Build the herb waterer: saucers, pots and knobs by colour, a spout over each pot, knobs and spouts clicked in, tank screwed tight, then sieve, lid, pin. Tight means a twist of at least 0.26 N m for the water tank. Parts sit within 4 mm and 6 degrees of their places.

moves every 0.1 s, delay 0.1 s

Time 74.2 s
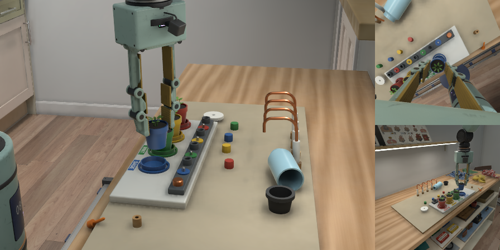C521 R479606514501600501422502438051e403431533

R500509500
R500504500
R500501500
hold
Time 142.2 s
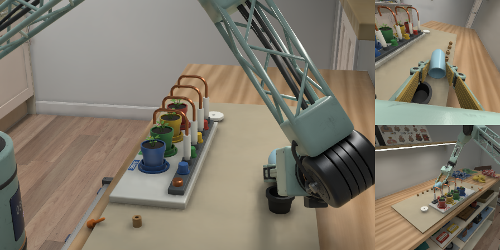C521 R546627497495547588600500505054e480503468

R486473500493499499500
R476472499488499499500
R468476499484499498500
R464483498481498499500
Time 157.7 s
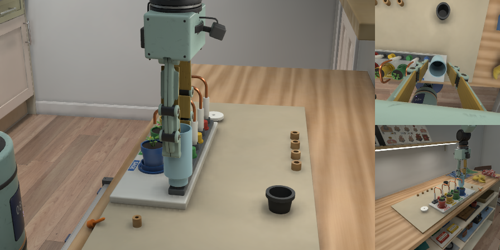C521 R491603487499600501490501401066e414436521

R500500500500457499500
R500500500500457499500
R500500500500457500500
R500500500500457500500
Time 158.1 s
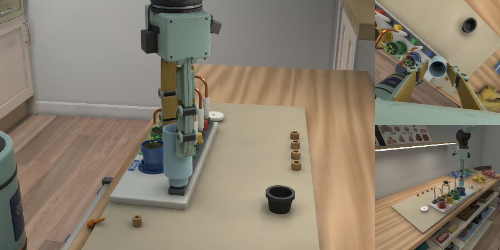C521 R491603487499600501550501414066e414435521

R500501500501458500500
R499500500501458499500
R500500500500458499500
R500500500500457499500
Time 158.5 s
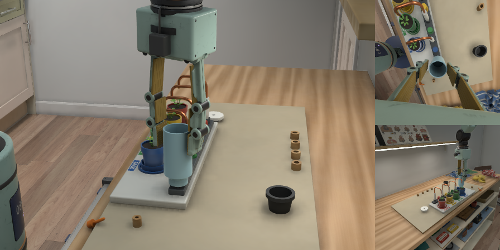C521 R491603487499600501588501452066e414436521

R500500500500457500500
R500500499500457500500
R500500500500458500500
R500500500501458499500
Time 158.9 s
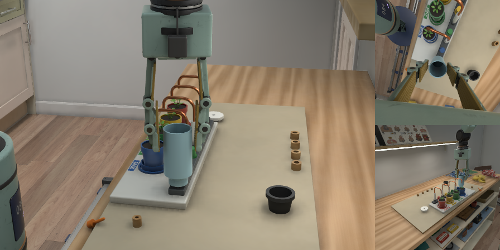C521 R491603487499600501598501520066e414436521

R500500500501457499500
R500499500500459499500
R500500500500468500500
R500500500500478500500
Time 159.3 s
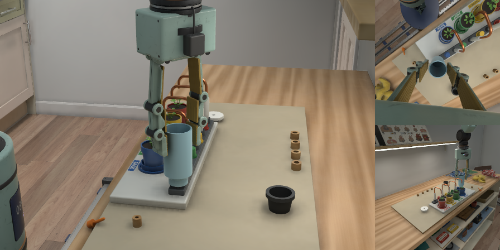C521 R491603487500600501570500571066e414435521

R500500500500489500500
hold
hold
R500501500500501500484
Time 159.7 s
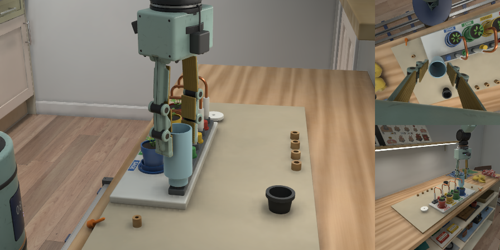C521 R491603487499600501559500581066e414435521

hold
hold
hold
hold
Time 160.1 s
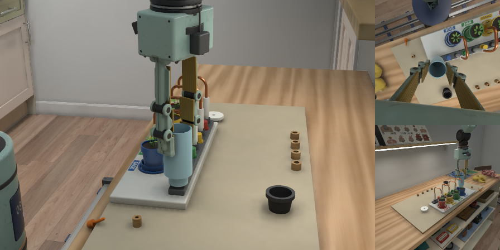C521 R491603487499600501559500580053e414435521

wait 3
R500501500
hold
hold
R500502500500507500500
R500502500500517500500
R500503500500529500500
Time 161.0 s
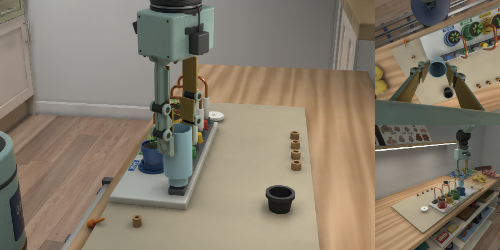C521 R491603487499600501568500573053e414435521

R500503500500538501500
R500502500500542501500
R500502500500543501500
R500502500499544501500
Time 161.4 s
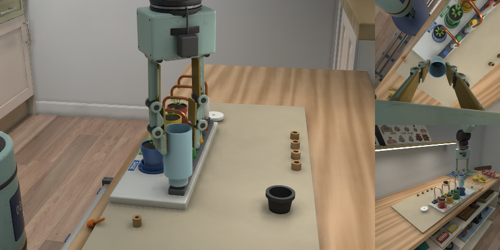C521 R491603487500600501597500525053e414435521

R500502500500544501500
R500502499500543502500
R499502499500543502500
R499502500500543502500
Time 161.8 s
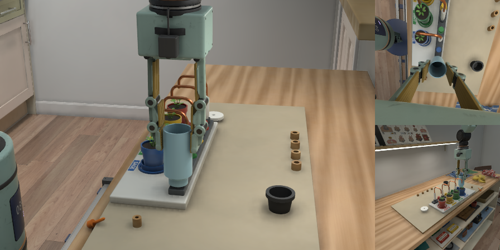C521 R491603487501600501593500464053e414435521

R499502500500544502500
R499502500500544502500
R499502500500543502500
R499502500501543502500
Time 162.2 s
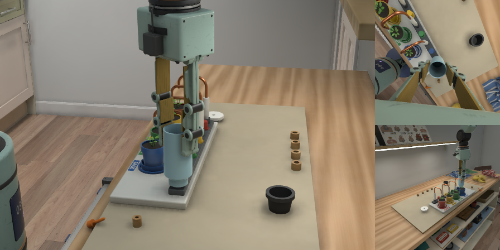C521 R491603487501600500560500420053e414435521

R498502500501543502500
R498502500501544502500
R498502500501544502500
R498501500501543502500
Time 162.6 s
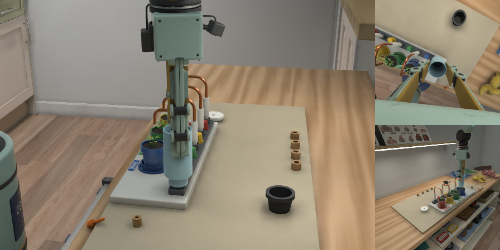C521 R491603487500600500494500400053e414435521

R498501501502543501500
R498501501502544501500
R498501501501544501500
R498501501501543501500
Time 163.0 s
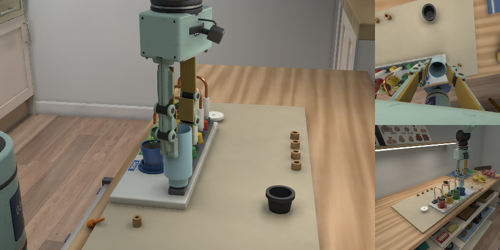C521 R491603487500600500437500422053e414435521

R498501501501543501500
R498501501501544501500
R499501501501544501500
R499501502501544501500
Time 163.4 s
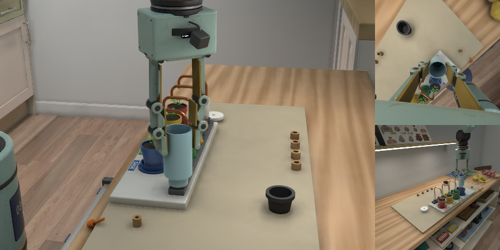C521 R491603487500600500404500473053e415436521

R499501502501543501500
R499501502501543501500
R499501502501543501500
R500501502501544501500
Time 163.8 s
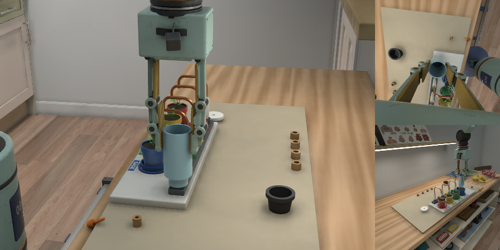C521 R491603487500600500404500527053e414436521

R500501502501544501500
R500500502501543501500
R500500502501543501500
R500500501501544501500
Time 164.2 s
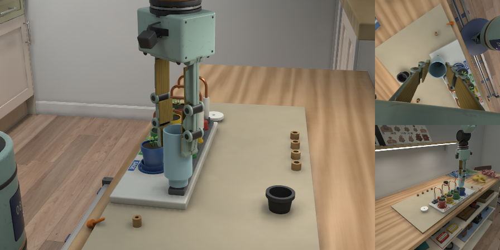C521 R491603487500600500444500583053e414436521

R501500501501544501500
R501500501501544501500
R501500501501542501500
R501500501501533501500
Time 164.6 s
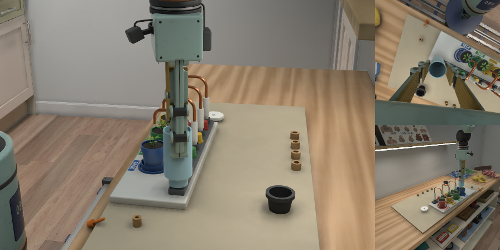C521 R491603487499600500503500600053e414436521

R501500501501522500500
R501500501501511500500
hold
hold
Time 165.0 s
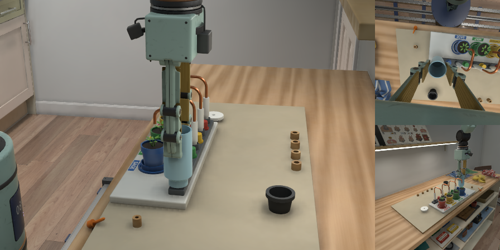C521 R491603487499600500523500597053e415436521

R500500500500500500500
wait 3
R500500500500500500512
R501500500501498500500
R501500501501491500500
R500500500500483500500
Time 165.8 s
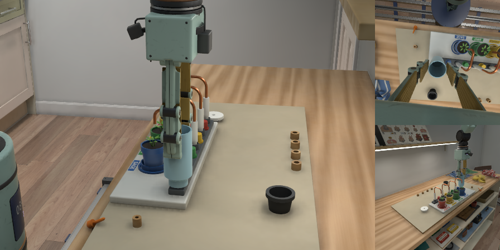C521 R491603487499600501521499598066e415436521

R500500500500472500500
R500500500500463499500
R500500500500458499500
R499499500500457499500
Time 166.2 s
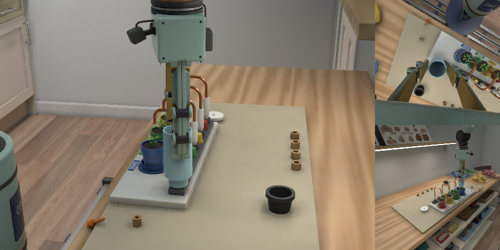C521 R491603487500600501469499595066e415436521

R500500500500457500500
R500500500501457500500
R500500500501457500500
R500500499500458500500
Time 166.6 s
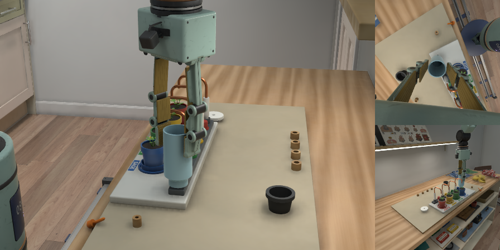C521 R491603487499600501424499565066e415436521

R500500500500458500500
R500500500500457499500
R500500500501457499500
R500500500500457500500
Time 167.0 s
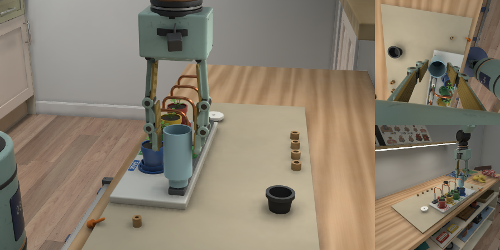C521 R491603487500600501400500501066e414436521

R501501500500457500500
R500500501500458500500
R500500500501458499500
R500500500501458499500
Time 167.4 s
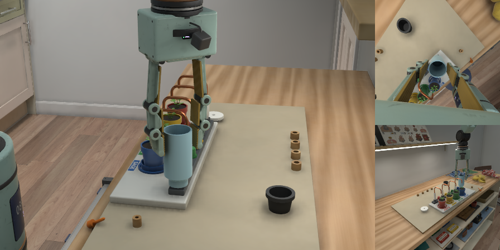C521 R491603487499600501418500443066e415436521

R500500499500457500500
R500500500500457500500
R500500500500457500500
R500500500500458499500
